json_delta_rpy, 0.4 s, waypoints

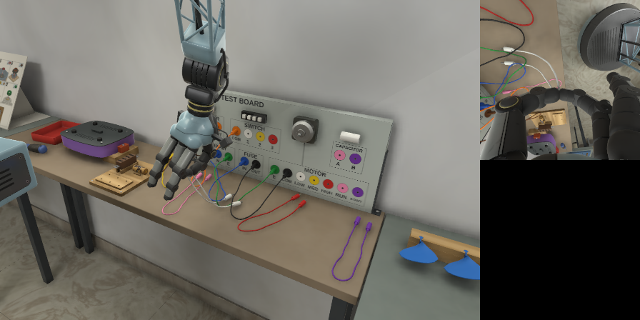R 515 -215 166, 1 19 -98, -94 33 6, 0, tips 0 -12 158, 30 94 177, 0 6 161, -30 95 176. Camera -171 -590 601, 84 29 -45, 34 -94 2

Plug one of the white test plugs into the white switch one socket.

{"arm": {"position": {"x": -1.6, "y": -9.2, "z": 73.8}, "rotation": {"roll": 1.6, "pitch": -1.1, "yaw": -2.2}, "thumb": {"thumb_x": 0.0, "thumb_y": 19.8, "thumb_z": -14.0}, "index": {"index_x": 0.0, "index_y": 0.0, "index_z": -0.8}, "middle": {"middle_x": 0.0, "middle_y": -32.1, "middle_z": -27.0}, "ring": {"ring_x": 0.0, "ring_y": -0.6, "ring_z": 0.3}}}
